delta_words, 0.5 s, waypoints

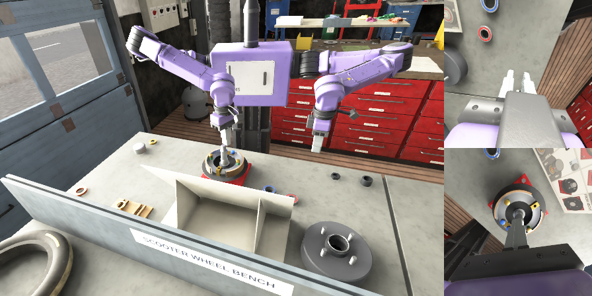R -16 489 716, 0 100 0, -73 0 -68, 0. L 303 499 665, 0 100 0, 37 0 93, 21. Base. Camera 672, -4 59 81, 100 7 0

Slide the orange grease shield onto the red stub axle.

R left 170 up 6 away 27 cw 19 L left 1 tipaway 0 B500500500
